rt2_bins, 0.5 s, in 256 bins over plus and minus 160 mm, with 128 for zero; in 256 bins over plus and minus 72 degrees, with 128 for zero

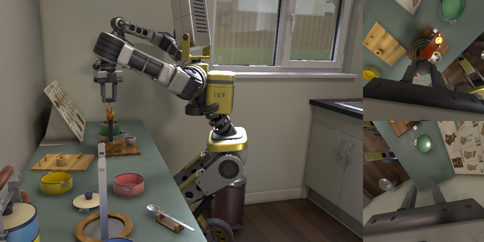R 459 -220 342, 0 0 -100, 99 13 0, 36. L 394 95 226, 0 0 -100, -70 -71 0, 36. Base. Camera -85 1312 465, 13 -96 -25, -99 -14 3

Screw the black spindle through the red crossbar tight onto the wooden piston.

0 128 128 128 128 128 128 172 128 128 128 128 128 42 193 128 128 128
